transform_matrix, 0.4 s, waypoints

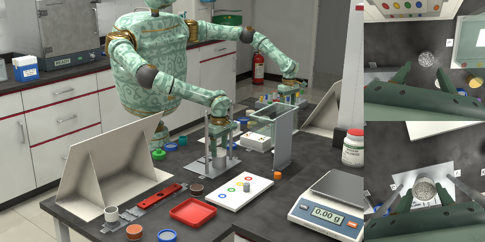R 570 -183 75, 1 -1 -100, -1 -100 1, 57. L 527 469 79, 1 0 -100, -27 -96 0, 65. Base. Camera 1498 -1455 794, -62 70 -35, 76 65 -3
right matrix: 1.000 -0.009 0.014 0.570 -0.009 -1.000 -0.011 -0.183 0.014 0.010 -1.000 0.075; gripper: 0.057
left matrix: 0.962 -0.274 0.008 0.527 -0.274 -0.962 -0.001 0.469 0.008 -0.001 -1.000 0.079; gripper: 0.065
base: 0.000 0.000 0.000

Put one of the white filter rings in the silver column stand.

right matrix: 1.000 -0.009 0.014 0.569 -0.009 -1.000 -0.010 -0.184 0.014 0.009 -1.000 0.074; gripper: 0.070
left matrix: 0.962 -0.274 0.008 0.527 -0.274 -0.962 -0.001 0.469 0.007 -0.002 -1.000 0.080
